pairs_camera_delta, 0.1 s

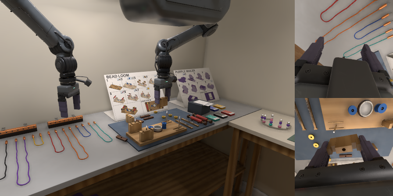R 82 12 1022, -2 96 28, -74 17 -65, 70. L -347 57 846, -2 96 28, 16 -28 95, 94. Base. Camera 457, 2 -96 -28

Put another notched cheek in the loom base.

R: position x=+26 y=+0 z=+8 rotation rx=-0.1 ry=+6.2 rz=+1.8 grip=-6 | L: position x=+0 y=+0 z=+0 rotation rx=+0.0 ry=+0.0 rz=+0.1 | base forward=+0 left=+0 turn_left=+0.0
